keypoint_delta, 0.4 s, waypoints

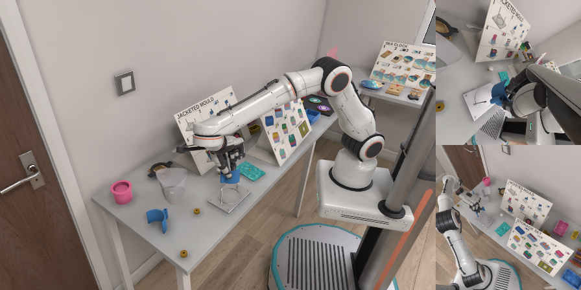R 48 711 875, 28 96 -3, 17 -2 98, 2, tips 20 55 176, 33 77 178, 8 78 178, -15 61 80, -31 59 72. Base. Camera 879, 0 56 83, 100 -1 0

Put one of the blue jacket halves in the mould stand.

R501509501499500502497501493t503532486i497484493m500485492r500500500l501500500 B500500500
